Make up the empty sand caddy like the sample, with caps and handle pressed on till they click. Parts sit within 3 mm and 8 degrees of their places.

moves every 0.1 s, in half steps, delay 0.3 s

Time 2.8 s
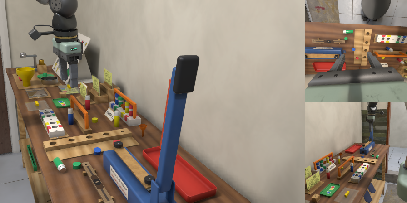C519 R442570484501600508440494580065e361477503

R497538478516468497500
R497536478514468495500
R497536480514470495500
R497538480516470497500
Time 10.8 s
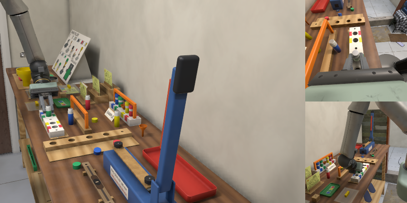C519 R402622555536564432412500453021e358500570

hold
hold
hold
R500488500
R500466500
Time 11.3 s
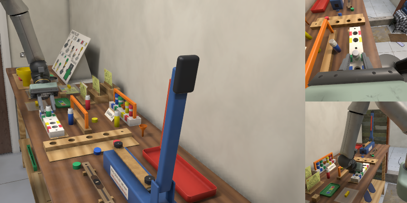C519 R402622556536564432412500453044e358500570

R500454498502502500500
R500458500506506500500
R500466500510514498500
R504476500516522497500
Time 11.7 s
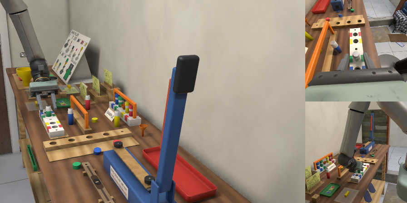C519 R402618556536564432412500453044e357498568

R510484498520528495500
R514488497520528497500
R514490497520528497500
R518494497522528497500
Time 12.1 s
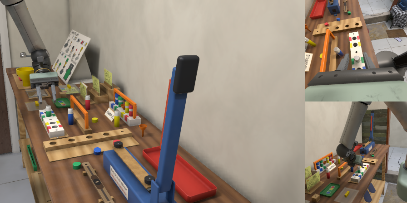C519 R402611555530569434407504463044e356491560

R520496497522528495500
R520498497520528495500
R518498497520528497500
R520500499522528497500
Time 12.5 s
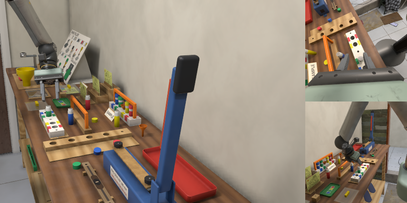C519 R405608555518578440402511485044e358488554

R520500499522528497500
R520502499522528497500
R522502497522528497500
R522502499520528495500
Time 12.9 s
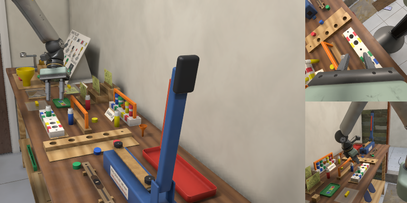C519 R410608554509587451401515508044e361486548

R522502499520526495500
R522502499522526497500
R522502499522528497500
R522502501520528495500
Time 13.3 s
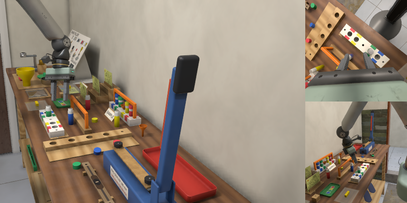C519 R415608554502593464406515532044e364485543

R522504499520528495500
R524504497522528497500
R522508499522528497500
R518512501522528497500
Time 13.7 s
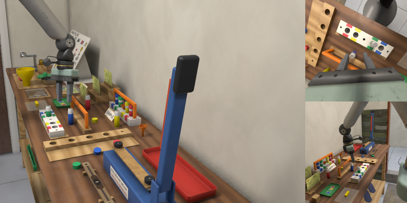C519 R419609554500598480416511553044e366484537

R512512503516520497500
hold
R500502500502502500500
R500500500
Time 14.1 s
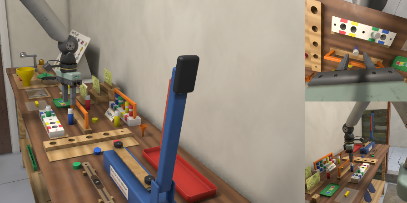C519 R424611554499600496429502571044e369484532

hold
R500510502
R498530500
R498544500
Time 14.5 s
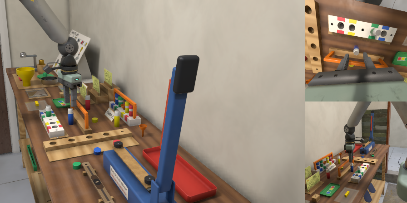C519 R425611554500600500432500574044e370484531

R498548498
R500542498
R500532500
R500520500
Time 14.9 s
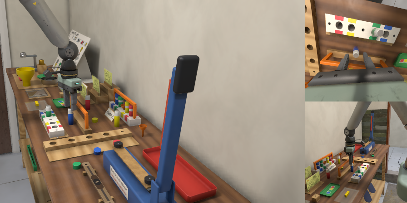C519 R425617554500600500432500574044e374487533

R500508500
hold
R500500500500500500474
hold
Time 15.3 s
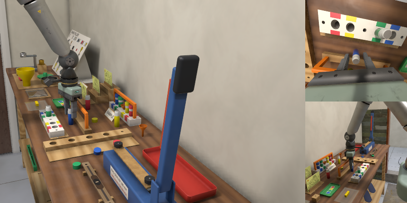C519 R425624554500600500432500574044e378491535

hold
hold
R500496500
R500478500500500500496
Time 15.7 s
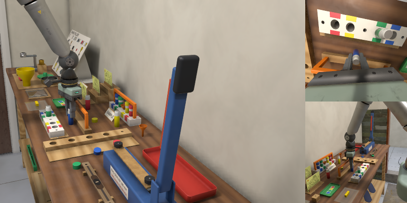C519 R425625554500600500432500574021e378491535

R500458500500498500500
R494450502500486500500
R490454504500474500500
R482460507500468500500
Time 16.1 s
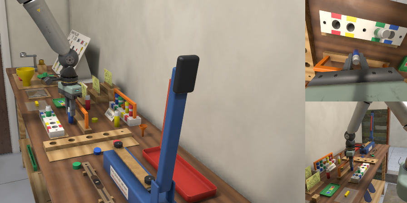C519 R425621554500600500432500574021e377490534

R473464511500466500500
R469466513500466500500
R467470513500464500500
R465472514500464500500
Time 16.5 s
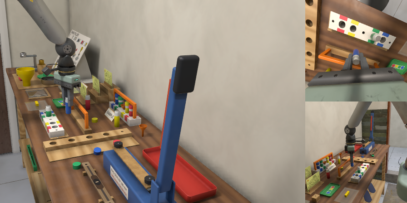C519 R422612555500600500419500559021e370484530

R463474516500464502500
R463474514500466500500
R463476514500466500500
R461478516500464500500
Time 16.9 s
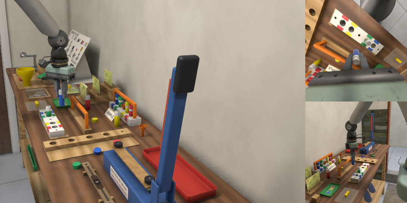C519 R414605558500600500406500535021e363480527

R461484516500464502500
R461496514500466502500
R463510514500466500500
R469526513500464500500
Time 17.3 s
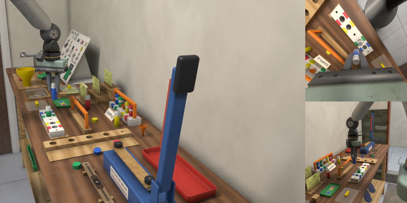C519 R406600561501600500400501508021e356476524

R478536509500464500500
R488544505500466500500
R492546504500466500500
R496544502500468500500
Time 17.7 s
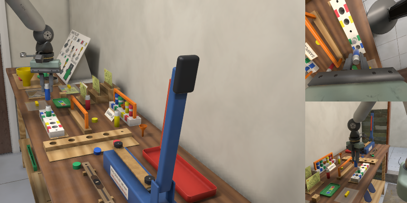C519 R398603564500600500402500481021e354476525

R498536500500474500500
R500522500500486500500
hold
hold
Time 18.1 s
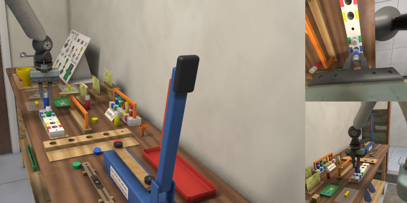C519 R397613565500600500410500457021e361479528

hold
R500504498
R500508498500498500500
R500514500
R500518500
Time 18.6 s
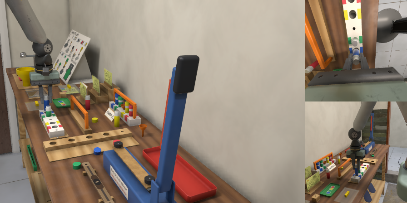C519 R397615565500600500411500454021e363480529

R500526500
R500532500
R500526500
R502514500
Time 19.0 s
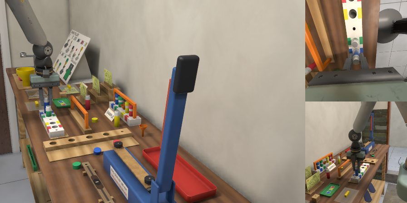C519 R397618565500600500412500453021e365482530

R500506500
R500502500
hold
hold
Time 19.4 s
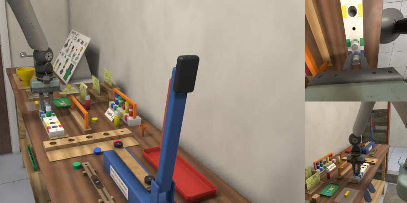C519 R397623565500600500412500453021e369484533

R500500500500500500529
hold
hold
hold
R500486500
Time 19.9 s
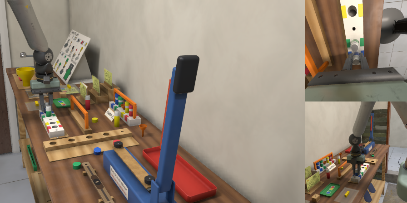C519 R397623565500600500412500453029e369484534

R500464500
R504446498
R512440497
R536446490
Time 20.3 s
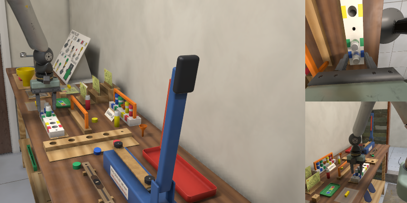C519 R397622565500600500412500453050e368484533

R567458479
R589474472
R595486468
R599496468
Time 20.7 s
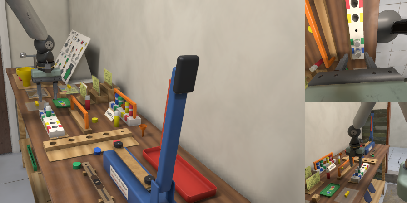C519 R401610563500600500412500453050e362479526

R602500466e548526494
R602502466
R599502468
R599504468
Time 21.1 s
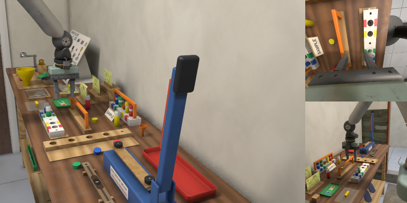C519 R421606557500600500412500453050e370482522

R599504468
R601502468
R601502468
R599504468
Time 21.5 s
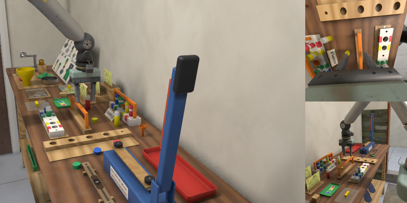C519 R444607550499600500412499453050e382490520

R600504466
R599506468
R599510468
R599516470
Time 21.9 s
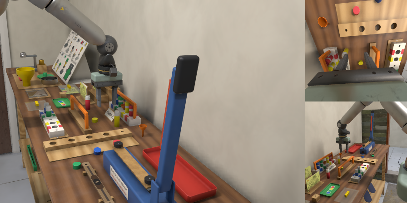C519 R466607543499600500412499453050e394500517

R595526470
R577534475
R549538484
R522530495
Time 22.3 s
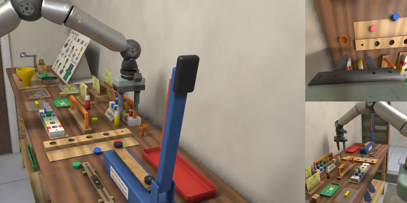C519 R488610535499600500412499453050e407517515

R508514498
R502502500
hold
hold
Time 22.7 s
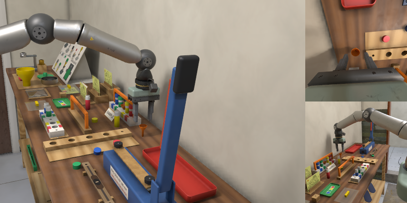C519 R499617532499600500412499453050e414533515

R502518500
R502534498
R502536498
R500524500
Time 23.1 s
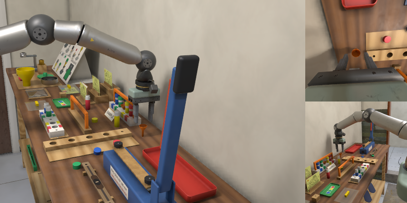C519 R499617532500600500412500453050e414533515

R500512500
hold
hold
R500500500500500500477
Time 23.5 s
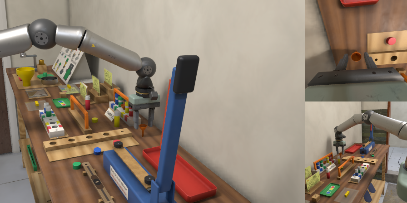C519 R500624531500600500412500453050e415537515

hold
hold
hold
R500488500
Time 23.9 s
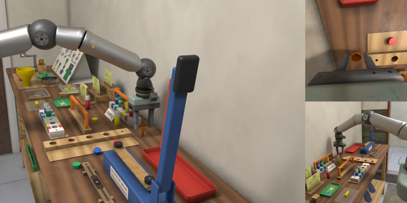C519 R500624531500600500412500453033e416537515

R500464500500500500495
R490438502
R474420505
R450422510
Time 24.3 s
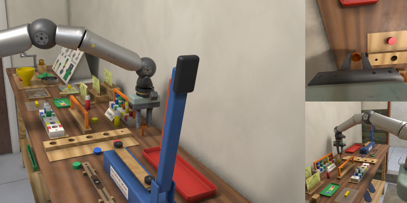C519 R500623531500600500412500453031e415536515

R423438513
R405458516
R397472518
R395482517
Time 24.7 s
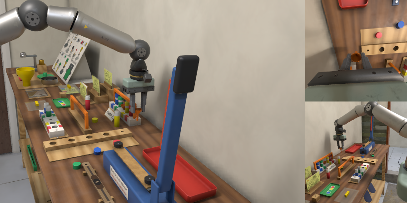C519 R492607533500600500412500453031e409522515

R393488517
R393492517
R393494517
R393494517
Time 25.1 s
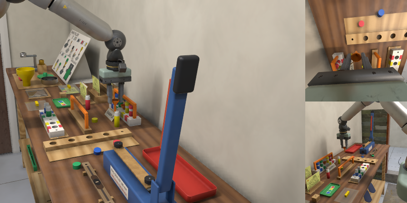C519 R469601537501600500412500453031e395501514

R393492517
R393494517
R393496517
R395504517
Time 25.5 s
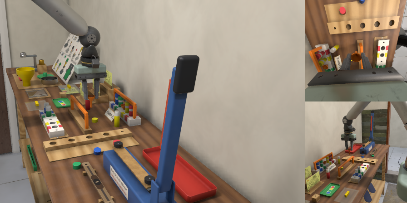C519 R446599540501600500412500453031e380488514

R395514517
R405534518
R421556513
R446566510
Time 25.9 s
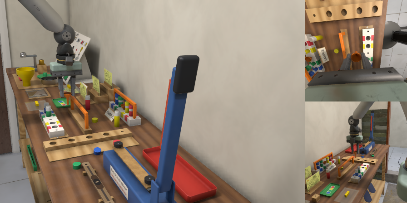C519 R422600544500600500412500453031e365479515

R472558505
R490540502
R498518500
hold
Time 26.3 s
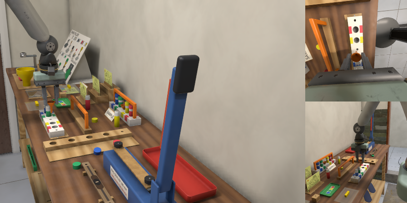C519 R407611547500600500412500453031e362478518

hold
hold
R500504500500500498500
R500510500
R500514500498500498500
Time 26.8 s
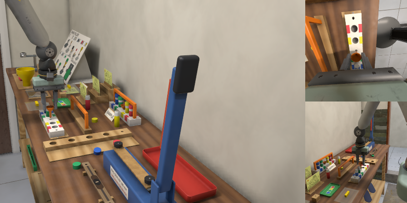C519 R406615547500600500412500453031e366480520

R500518500
R500526500
R502532498
R500526500
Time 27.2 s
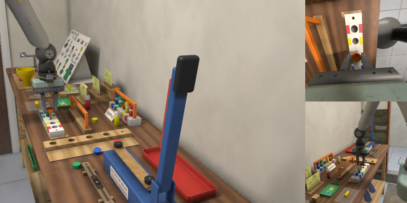C519 R406617547501600499412501453031e367481521

R500514500
R500506500
hold
hold
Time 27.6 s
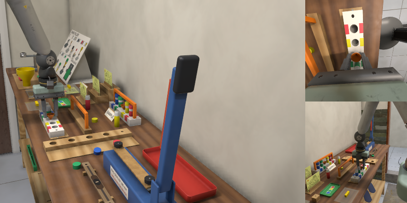C519 R406623547501600499412501453031e372484524

R500500500500500500515
hold
hold
hold
R500488500
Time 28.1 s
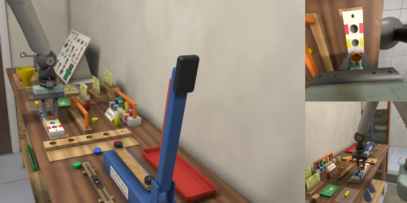C519 R406623547501600499412501453039e372484524

R502468500
R518450501
R544442506502500500497
R568448507
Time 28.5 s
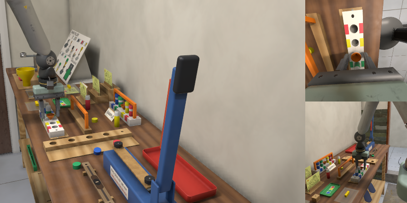C519 R406623547501600499412501453046e371483524

R586462508
R596476510
R600486510
R600490508
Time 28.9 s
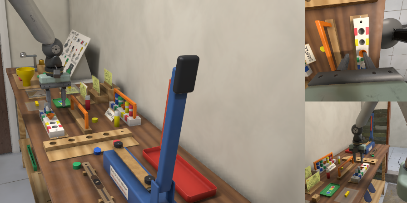C519 R415611548502600500412501453043e367481519

R600494508500502500500
R602498510
R602500510500500500500e558548513
R600504508e558552513
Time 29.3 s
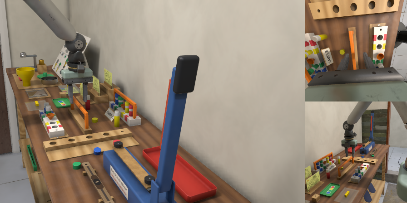C519 R437607550501600500412501453043e378487519

R596510510e558560511
R580518507502500500500e550558510
R554524504e538546508
R530520503
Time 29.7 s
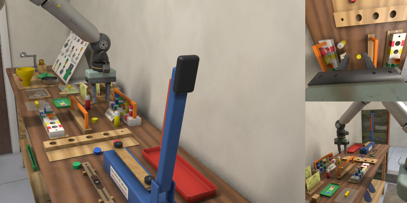C519 R459607552500600499411500454043e391497521

hold
R502502500
R500500500
hold
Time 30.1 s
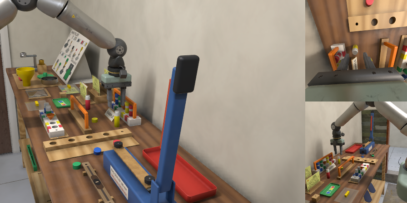C519 R472611553500600500411500454043e399508522

R500510500
R500528500
R500544500
R500548500
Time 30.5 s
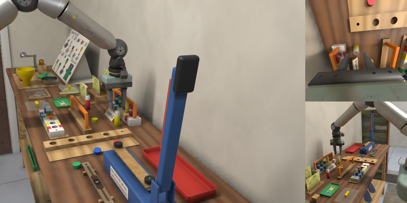C519 R472612553500600500411500454043e400508522

R500542500
R500532500
R500520500
hold
